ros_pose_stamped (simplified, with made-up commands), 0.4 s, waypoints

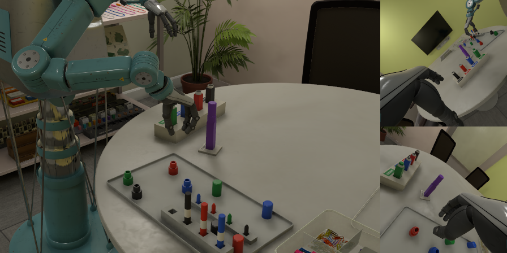R 84 -521 154, 0 1 -100, 97 -25 0, 26, tips 15 26 125, 21 67 126, 3 67 126. L 479 -11 234, 1 -26 -97, -4 97 -26, 96, tips 15 12 123, 21 -106 124, 4 -106 125. Base. Camera -721 -1360 747, 64 63 -45, 71 -70 2
right_pose: {position: {x: 0.0836, y: -0.5212, z: 0.1542}, orientation: {x: -0.792, y: -0.611, z: -0.004, w: 0.002}}
right_gripper: {position: 0.0260}
right_thumb: {thumb_x: 0.0151, thumb_y: 0.0262, thumb_z: 0.1249}
right_index: {index_x: 0.0215, index_y: 0.0673, index_z: 0.1256}
right_middle: {middle_x: 0.0035, middle_y: 0.0672, middle_z: 0.1258}
left_pose: {position: {x: 0.4787, y: -0.0109, z: 0.2341}, orientation: {x: -0.021, y: 0.991, z: -0.130, w: 0.004}}
left_gripper: {position: 0.0960}
left_thumb: {thumb_x: 0.0152, thumb_y: 0.0120, thumb_z: 0.1231}
left_index: {index_x: 0.0212, index_y: -0.1057, index_z: 0.1242}
left_middle: {middle_x: 0.0041, middle_y: -0.1062, middle_z: 0.1253}
base: {forward: 0.0000, left: 0.0000, turn_left: 0.000}

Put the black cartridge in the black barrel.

right_pose: {position: {x: 0.0346, y: -0.5847, z: 0.1543}, orientation: {x: -0.931, y: -0.365, z: -0.001, w: -0.001}}
right_thumb: {thumb_x: 0.0153, thumb_y: 0.0259, thumb_z: 0.1250}
right_index: {index_x: 0.0214, index_y: 0.0664, index_z: 0.1256}
right_middle: {middle_x: 0.0034, middle_y: 0.0664, middle_z: 0.1258}
left_pose: {position: {x: 0.4785, y: -0.0103, z: 0.2339}, orientation: {x: -0.024, y: 0.991, z: -0.128, w: 0.006}}
base: {forward: 0.0002, left: 0.0001, turn_left: 0.000}
